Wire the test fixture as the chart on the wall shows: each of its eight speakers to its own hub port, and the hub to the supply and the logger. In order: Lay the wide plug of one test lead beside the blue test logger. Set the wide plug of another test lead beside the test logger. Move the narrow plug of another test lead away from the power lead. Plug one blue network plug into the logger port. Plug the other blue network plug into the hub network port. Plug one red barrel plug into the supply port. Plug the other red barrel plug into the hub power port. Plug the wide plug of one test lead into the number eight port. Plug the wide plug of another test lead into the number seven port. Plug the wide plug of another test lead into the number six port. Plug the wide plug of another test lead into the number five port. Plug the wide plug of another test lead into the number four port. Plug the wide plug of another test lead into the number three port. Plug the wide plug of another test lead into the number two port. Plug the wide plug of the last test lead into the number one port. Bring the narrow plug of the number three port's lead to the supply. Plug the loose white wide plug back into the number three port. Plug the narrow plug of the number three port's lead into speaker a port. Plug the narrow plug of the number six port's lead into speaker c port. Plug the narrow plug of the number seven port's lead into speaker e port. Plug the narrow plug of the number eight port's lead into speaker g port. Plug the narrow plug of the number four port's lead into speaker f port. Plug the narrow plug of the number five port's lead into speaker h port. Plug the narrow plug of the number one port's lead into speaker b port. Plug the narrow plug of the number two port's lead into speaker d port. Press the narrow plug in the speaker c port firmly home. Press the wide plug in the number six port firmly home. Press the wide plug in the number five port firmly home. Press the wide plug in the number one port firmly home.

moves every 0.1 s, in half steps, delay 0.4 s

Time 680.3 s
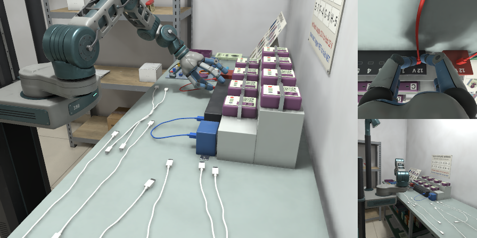C526 R534606549569570483565450557078t500486658i522500661m500583658r413500658e454519519

Rt500507498
hold
hold
Rt500489500i507500499
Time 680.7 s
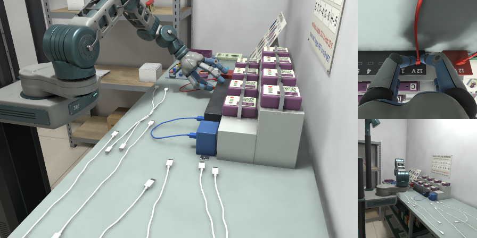C526 R534606549569570483565449557080t500484658i521500660m500583658r413500658e454519520

Rt500490498
Rt500490497i507500499
Rt500493499i504500499
Rt500498501i499500498
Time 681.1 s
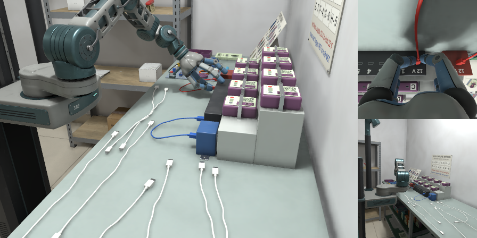C526 R533606549569570483565449557079t500485658i521500660m500583658r413500658e453519520

Rt500502502i497500498
Ri497500499
hold
Rt500501500
